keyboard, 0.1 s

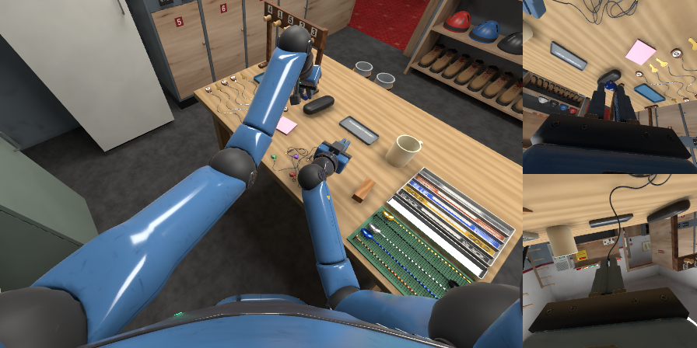R 273 564 501, 62 24 75, -77 -2 64, 4. L 142 455 623, 30 86 41, -89 10 44, 20. Camera 686, 0 83 56, 100 0 0

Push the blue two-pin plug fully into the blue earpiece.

R> a8 r6 s9 i2 l1 x4 L> d18 f11 s11 k1 x20
